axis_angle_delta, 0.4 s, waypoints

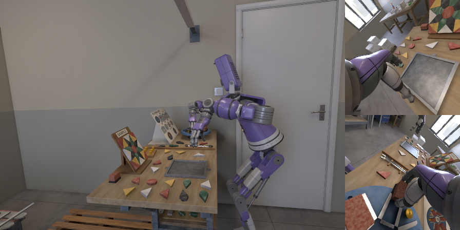R 400 -145 98, 0 0 -100, 18 98 0, 54, tips 14 13 124, 24 81 126, 6 82 125, -10 43 56. L 415 423 158, 0 0 -100, -64 -77 0, 96, tips 15 12 123, 21 -106 124, 4 -106 125, -13 -107 122. Base. Camera 507 1527 480, 4 -99 -15, -100 -3 -5

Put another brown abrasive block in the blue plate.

right position: -0.2 -1.1 0.0; rotation: -0.87 0.47 0.17 0.2; gripper: 3.9; thumb: 0.2 2.2 -0.4; index: -0.1 -1.3 -0.1; middle: 0.1 -1.1 -0.2; ring: 0.0 0.0 0.0
left position: 0.0 0.0 0.0
base: 0.0 0.0 0.0
